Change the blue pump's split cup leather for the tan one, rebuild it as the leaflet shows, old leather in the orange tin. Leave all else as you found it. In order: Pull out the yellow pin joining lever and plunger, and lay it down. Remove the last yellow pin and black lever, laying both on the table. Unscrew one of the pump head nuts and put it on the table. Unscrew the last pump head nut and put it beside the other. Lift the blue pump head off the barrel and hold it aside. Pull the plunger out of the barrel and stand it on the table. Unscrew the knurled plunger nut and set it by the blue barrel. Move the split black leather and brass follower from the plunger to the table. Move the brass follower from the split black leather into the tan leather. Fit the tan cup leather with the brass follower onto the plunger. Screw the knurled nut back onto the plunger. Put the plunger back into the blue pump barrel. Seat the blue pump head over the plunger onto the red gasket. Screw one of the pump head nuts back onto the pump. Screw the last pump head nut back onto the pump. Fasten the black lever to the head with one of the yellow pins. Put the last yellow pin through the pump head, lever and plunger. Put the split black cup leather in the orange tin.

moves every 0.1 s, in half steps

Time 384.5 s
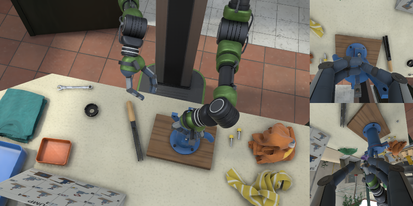C563 R490738383543571444579500561030t500476646i512522646m488523647e466724507 L527759352491600501402491519000t500508629i512493630m488492630e567712433

L501506498502500506500
L501510498502500508500
L503512495503500510500
L501512496501500510500
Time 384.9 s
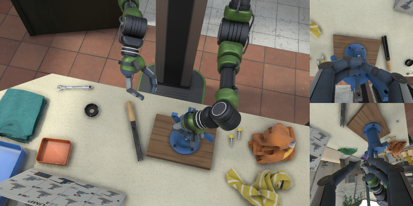C563 R490738383543571444579500561030t500476646i512522646m488523647e466724507 L527761351487599503403487519000t500508629i512493630m488492630e567712432

L501514496501500510500
L501514496500500508500
L501514496502500508500
L501512498502500506500
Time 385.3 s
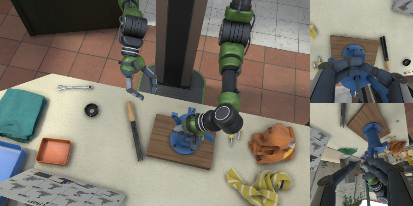C563 R490738383543571444579500561030t500476646i512522646m488523647e466724507 L527763350483598504403482519000t500508629i512493630m488492630e568712431

L502512499
L501510502
L501510502
L501510504
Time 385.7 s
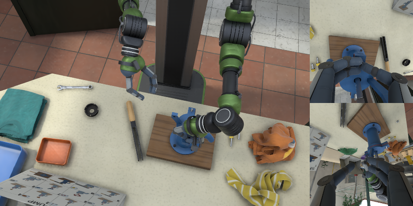C563 R490738383543571444579500561030t500476646i512522646m488523647e466724507 L527765350481598504404481519000t500508629i512493630m488492630e568711430

L501510502
hold
L499504502
L501498502
L499498502
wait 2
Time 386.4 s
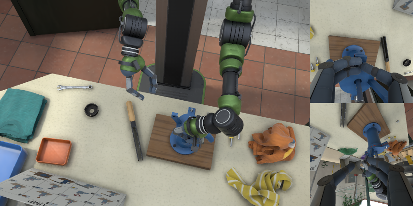C563 R490738383543571444579500561030t500476646i512522646m488523647e466724507 L527766350481598504404481519000t500508629i512493630m488492630e568711430

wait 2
Lt500496498
Lt500498499i500500499m500501499
Lt500504500i500496500m500496500
Lt500508500i500492500m500493500
Lt500509501m500492501
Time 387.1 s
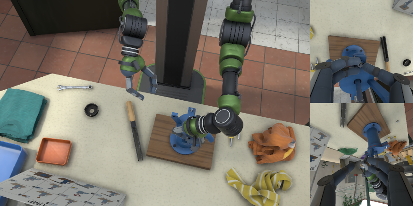C563 R490738383543571444579500561030t500476646i512522646m488523647e466724507 L527766350481598504404481519008t500513629i512488630m488488630e568711430

Lm500495500
Lt500502500m500498500
hold
Lt500503500i500496500m500497500
L501490504t500512500i500488500m500488500
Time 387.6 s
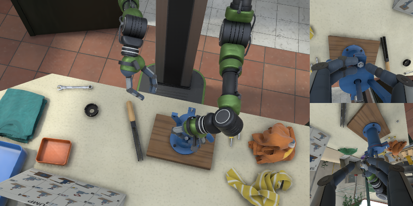C563 R490738383543571444579500561030t500476646i512522646m488523647e466724507 L527766350481598504404481519016t500517629i512484630m488484631e568711430

L503480503t500519505i500480505m500480505
L505478503501500502500t500524515i500475516m500475516
L506482500501502504500t500517514i500481515m500481515
L508488500502504506500m500489509
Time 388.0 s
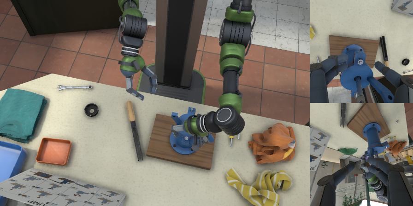C563 R490738383543571444579500561030t500476646i512522646m488523647e466724507 L527764350481598504404480519066t500542642i512458644m488458644e569711430

L510492499502504506500t500505503i500496502m500496502
L512494499502504506500
L512496499502504506500t500502501i500499500m500499500
L512496499500504506500
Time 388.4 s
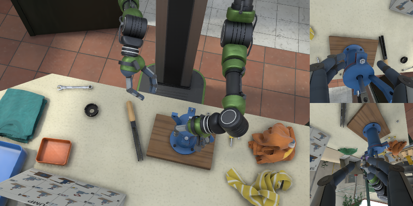C563 R490738383543571444579500561030t500476646i512522646m488523647e466724507 L529763350478597506405477521075t500546645i512455646m488455646e570711429

L510496499500504506500
L510496499500504506500
L512496499502506506500
L512498499502506506500
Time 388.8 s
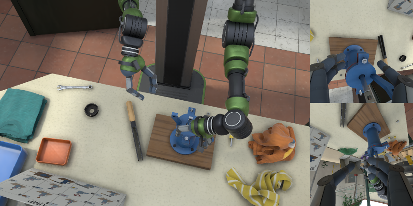C563 R490738383543571444579500561030t500476646i512522646m488523647e466724507 L530762349474596506406474523075t500546646i512454646m488455646e571710428

L510498499502506508500
L508500500
L509502502502504506500
L511506501
